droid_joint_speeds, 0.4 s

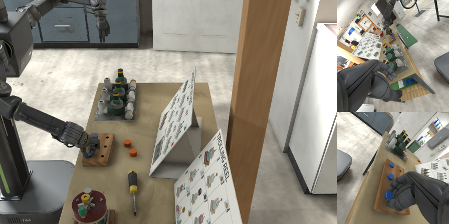R joints 93 74 -119 66 142 -64 -94, 469 -482 42, 0 0 -100, 41 91 0, 17, tips 13 24 105, 20 54 105, 5 53 105, -8 34 54, -18 33 49. L joints 115 77 -110 109 124 -66 -50, 443 280 203, 1 0 -100, -26 97 0, 31, tips 13 -17 105, 20 -61 105, 6 -61 105, -9 -34 55, -18 -32 50. Torso joints 736. Base. Camera 745 -1588 995, 3 82 -56, 100 -3 1

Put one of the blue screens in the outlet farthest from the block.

[0.08, 0.04, 0.01, 0.06, -0.08, -0.02, 0.11, 0.99, 0.000, 0.005, -0.002, 0.000, -0.008, -0.001, 0.000, -0.004, -0.001, 0.000, 0.000, -0.004, 0.001, 0.002, -0.006, 0.00, 0.00, 0.00, 0.00, 0.00, 0.00, 0.00, 0.61, 0.000, 0.000, 0.000, 0.000, 0.000, 0.000, 0.000, 0.000, 0.000, 0.000, 0.000, 0.000, 0.000, 0.000, 0.000, 0.000, 0.000, 0.000, 0.000]
